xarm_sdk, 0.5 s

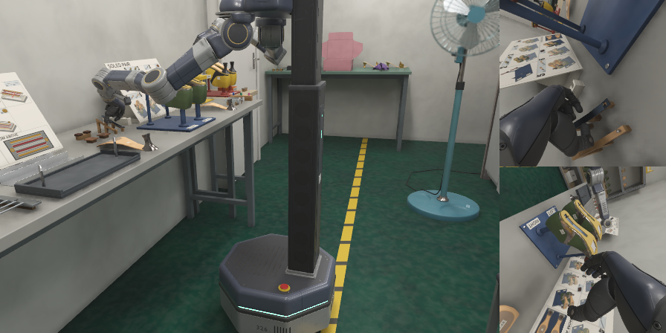R 464 -308 1123, 50 0 -86, 0 100 0, 70, tips 15 4 124, 21 89 125, 4 89 125, -13 90 122, -27 90 109. L 678 145 886, 48 0 -88, -1 100 0, 12, tips 18 -28 106, 18 -66 108, 6 -43 74, -10 -40 66, -22 -39 60. Base. Camera -380 1421 1203, 31 -89 -32, -95 -32 -3
right.set_servo_cartesian([463.8, -308.3, 1123.0, 179.8, 30.3, -179.9])
right.set_gripper_position(620)
right.move_thumb(14.8, 4.1, 124.0)
right.move_index(21.1, 89.1, 125.4)
right.move_middle(4.5, 89.0, 125.4)
right.move_ring(-12.5, 89.9, 121.9)
right.move_little(-27.1, 89.6, 109.0)
left.set_servo_cartesian([678.2, 144.6, 886.1, -180.0, 28.9, -179.7])
left.set_gripper_position(103)
left.move_thumb(17.9, -27.7, 106.3)
left.move_index(17.7, -65.5, 108.2)
left.move_middle(6.4, -43.1, 73.9)
left.move_ring(-10.1, -39.9, 65.7)
left.move_little(-21.5, -38.7, 59.8)
base.move(0.0, 0.0, 0.0)

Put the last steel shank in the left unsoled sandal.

right.set_servo_cartesian([463.8, -308.2, 1123.0, 179.9, 30.3, -179.9])
right.set_gripper_position(623)
right.move_index(21.1, 89.7, 125.3)
right.move_middle(4.5, 88.9, 125.4)
right.move_ring(-12.4, 90.5, 121.9)
right.move_little(-27.5, 91.5, 109.0)
left.set_servo_cartesian([678.1, 144.3, 882.5, -180.0, 29.0, -179.7])
left.set_gripper_position(38)
left.move_thumb(16.9, -32.7, 106.3)
left.move_index(17.7, -60.5, 108.1)
left.move_middle(6.4, -43.3, 73.4)
left.move_ring(-10.1, -40.0, 65.8)
left.move_little(-21.3, -38.6, 59.9)
